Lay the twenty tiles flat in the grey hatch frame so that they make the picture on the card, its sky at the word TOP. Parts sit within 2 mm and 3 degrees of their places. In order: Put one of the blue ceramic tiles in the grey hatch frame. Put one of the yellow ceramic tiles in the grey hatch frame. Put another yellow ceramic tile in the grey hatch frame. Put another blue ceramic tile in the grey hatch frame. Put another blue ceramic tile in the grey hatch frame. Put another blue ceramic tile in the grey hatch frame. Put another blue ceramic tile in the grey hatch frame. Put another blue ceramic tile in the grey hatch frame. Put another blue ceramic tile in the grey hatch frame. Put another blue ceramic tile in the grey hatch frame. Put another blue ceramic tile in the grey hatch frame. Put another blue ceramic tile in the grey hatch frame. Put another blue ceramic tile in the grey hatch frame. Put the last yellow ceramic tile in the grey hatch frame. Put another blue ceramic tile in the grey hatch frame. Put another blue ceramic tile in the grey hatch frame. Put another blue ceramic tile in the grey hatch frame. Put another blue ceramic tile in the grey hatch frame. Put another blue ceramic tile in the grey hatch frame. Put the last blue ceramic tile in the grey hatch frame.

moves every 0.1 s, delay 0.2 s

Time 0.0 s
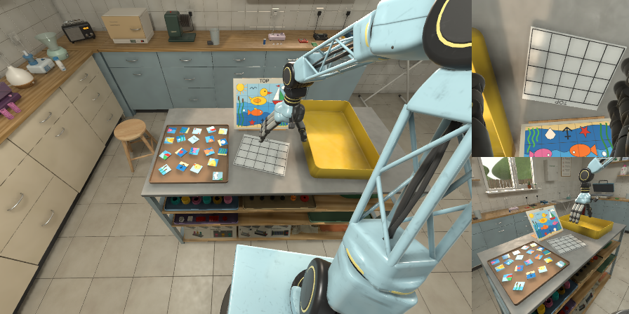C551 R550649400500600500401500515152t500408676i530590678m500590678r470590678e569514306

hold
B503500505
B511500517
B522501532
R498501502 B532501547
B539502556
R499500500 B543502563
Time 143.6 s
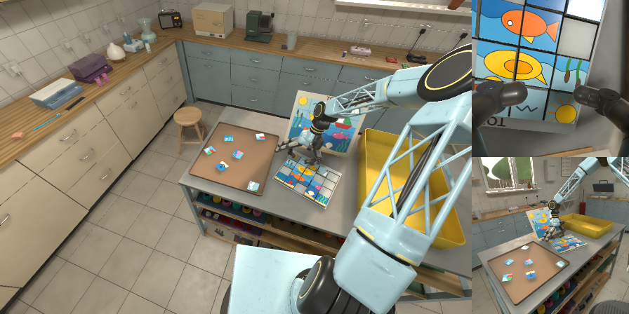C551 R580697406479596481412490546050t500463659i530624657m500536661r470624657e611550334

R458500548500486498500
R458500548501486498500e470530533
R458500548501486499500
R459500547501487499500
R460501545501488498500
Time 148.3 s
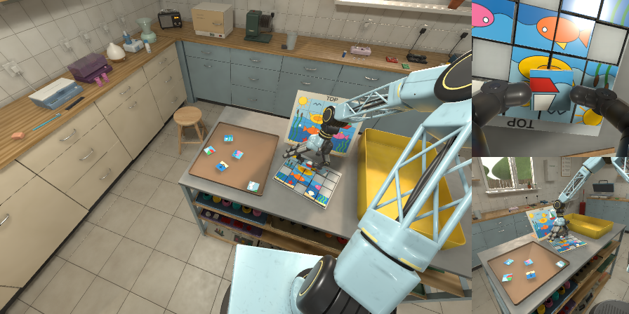C551 R593697394480597484414491550041t500467658i530618663m500532661r470615665e614546326

R516512482499505500500
R507511491
R502509498
hold
hold
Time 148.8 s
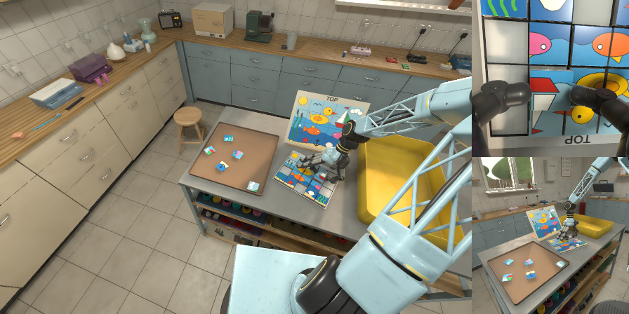C551 R605702381477597487421490560041t500467658i530614666m500532661r470615665e621544318

hold
hold
R500500500
R500501500
R500504500
R500508501501501501500e507507500
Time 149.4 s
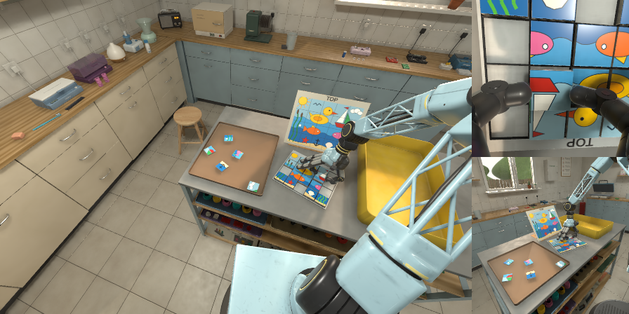C551 R605703381478597486421490560041t500467658i530614666m500532661r470615665e622545319

R500508500e508507500
R500506498t500502500i500505496
R500503498t500501500i500502499m500499500
Rt500499500i500501500m500501500
hold
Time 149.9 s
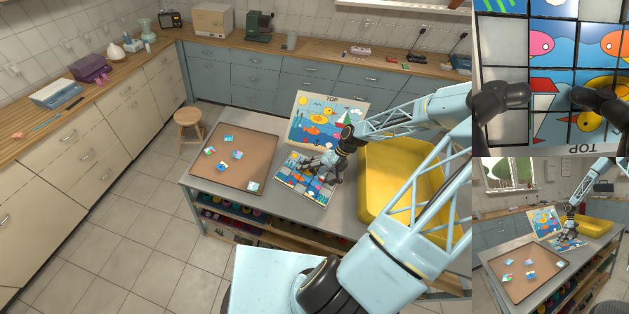C551 R605706381477596487421489560041t500467658i530614666m500532661r470615665e624547319

Rt500498500i500499501m500501500
Rt500498500m500502500
Rt500496501i500503498m500503501r500503498
Ri500505496r500504497
Ri500507494r500506495
R500499500i500506495m500501500r500504496
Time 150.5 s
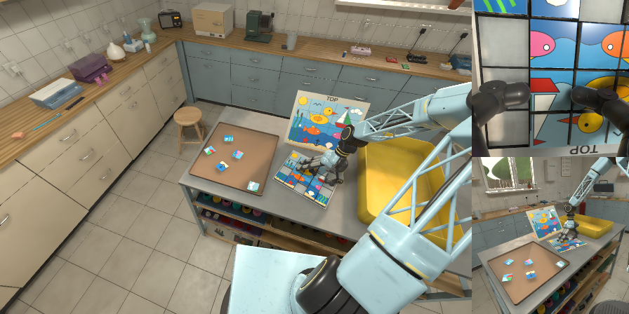C551 R605706381477596487421489561045t500465658i530614666m500534661r470616664e624548319

R499494500i500506495r500504496
R498488499r500505496
R490482495499499499500i500505496r500505496
R480481489499498498500i500503497
R465484483498497497500i500503497r500504496
